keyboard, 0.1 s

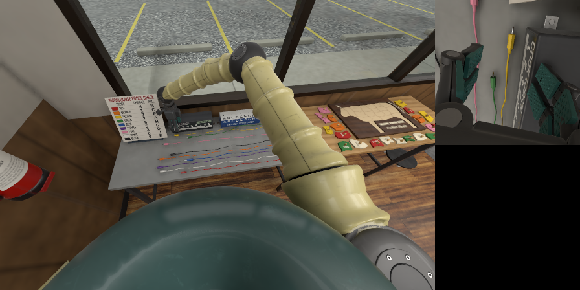R -273 712 653, 0 100 -1, 5 1 100, 72. Base. Head -6 55. Camera 827, 0 82 57, 100 0 0

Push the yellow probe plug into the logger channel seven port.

-
